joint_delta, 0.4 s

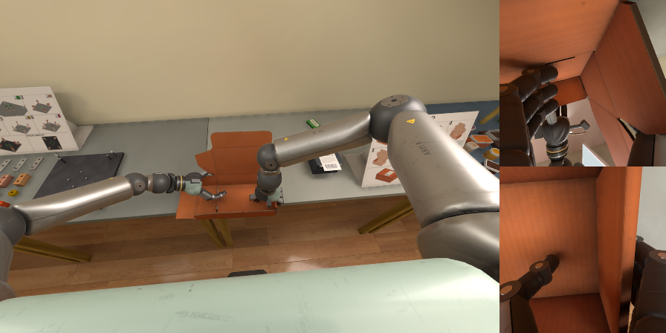R joints 83 21 -118 106 -65 -23 -94, 443 -100 22, 16 -6 -99, -3 -100 5, 57, tips 0 -38 144, 23 37 146, 0 37 146, -23 37 147. L joints 52 51 -92 89 -15 25 -68, 517 89 46, 18 -87 -47, 94 1 33, 60, tips 0 40 145, 23 -37 146, 0 -38 147, -23 -38 147. Torso joints 876. Base. Head -5 54. Camera 120 -5 714, 58 -5 -81, -8 -100 0

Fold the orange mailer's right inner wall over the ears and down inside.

R489483491480495495502485t500507501i500495500m500494500r500494500 L502524506533498470504515t500509500i500462497m500492500r500492500 T498 B500500500
